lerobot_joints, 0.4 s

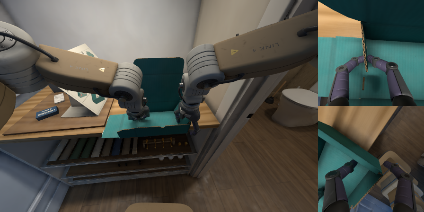R joints 130 1 -123 96 -60 24 -36, 428 -112 34, 15 -7 -99, -78 -62 -8, 64, tips 0 -42 146, 0 39 146. L joints 118 2 -114 96 -69 -7 -75, 494 97 16, 48 4 -88, 19 -98 6, 0, tips 0 -3 142, 0 -17 142. Torso joints 357. Base. Head 1 40. Camera 121 1 415, 76 1 -65, 2 -100 0
{"right_j1.pos": 130.2, "right_j2.pos": 1.1, "right_j3.pos": -122.5, "right_j4.pos": 96.2, "right_j5.pos": -59.8, "right_j6.pos": 23.9, "right_j7.pos": -35.8, "right_grip.pos": 51, "right_thumb_x.pos": 0.0, "right_thumb_y.pos": -42.0, "right_thumb_z.pos": 146.3, "right_index_x.pos": 0.0, "right_index_y.pos": 39.1, "right_index_z.pos": 146.3, "left_j1.pos": 118.1, "left_j2.pos": 2.4, "left_j3.pos": -113.8, "left_j4.pos": 95.9, "left_j5.pos": -69.0, "left_j6.pos": -7.2, "left_j7.pos": -75.2, "left_grip.pos": 0, "left_thumb_x.pos": 0.0, "left_thumb_y.pos": -2.9, "left_thumb_z.pos": 141.8, "left_index_x.pos": 0.0, "left_index_y.pos": -17.1, "left_index_z.pos": 142.3, "t1.pos": 357.0, "forward.pos": 0.0, "left.pos": 0.0, "turn_left.pos": 0.0, "pan.pos": 0.9, "tilt.pos": 40.2}

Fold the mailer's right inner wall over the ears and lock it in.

{"right_j1.pos": 133.4, "right_j2.pos": 2.6, "right_j3.pos": -127.4, "right_j4.pos": 99.3, "right_j5.pos": -53.5, "right_j6.pos": 22.1, "right_j7.pos": -62.0, "right_grip.pos": 49, "right_thumb_x.pos": 0.0, "right_thumb_y.pos": -38.0, "right_thumb_z.pos": 145.3, "right_index_x.pos": 0.0, "right_index_y.pos": 39.2, "right_index_z.pos": 146.2, "left_j1.pos": 116.7, "left_j2.pos": 2.6, "left_j3.pos": -114.6, "left_j4.pos": 95.8, "left_j5.pos": -68.0, "left_j6.pos": -7.8, "left_j7.pos": -75.6, "left_grip.pos": 0, "left_thumb_x.pos": 0.0, "left_thumb_y.pos": -8.5, "left_thumb_z.pos": 139.4, "left_index_x.pos": 0.0, "left_index_y.pos": -4.7, "left_index_z.pos": 140.0, "t1.pos": 355.0, "forward.pos": -0.1, "left.pos": -0.2, "turn_left.pos": 0.0, "pan.pos": 0.8, "tilt.pos": 40.3}
